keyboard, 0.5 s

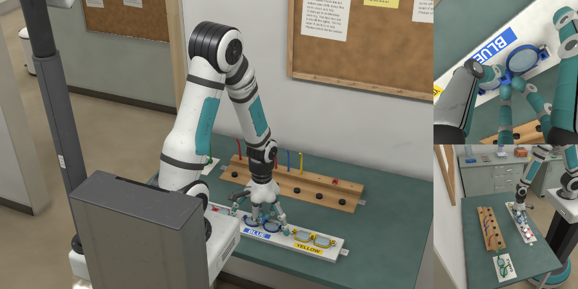R 82 1103 1263, 0 100 0, 45 0 89, 16, tips 0 -15 146, 89 -29 145, 9 13 146, -10 13 146, -89 -29 145. Base. Camera 1146, -3 55 84, 100 5 0

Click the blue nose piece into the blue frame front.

> r6 x15
